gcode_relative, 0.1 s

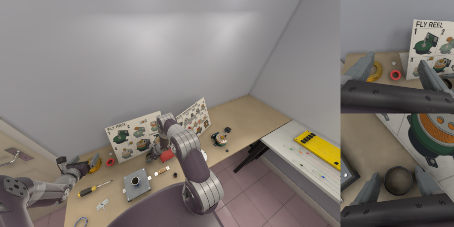R 465 -74 22, 29 51 -81, 87 -49 1, 74. L 487 248 272, 85 -24 -47, -28 -96 -1, 94. Base. Camera 16 -36 889, 65 -33 -69, -45 -89 0

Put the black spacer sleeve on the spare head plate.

T1 G91 G1 X0.4 Y-0.5 Z0.1 A0.0 B0.0 C0.0 S34.0
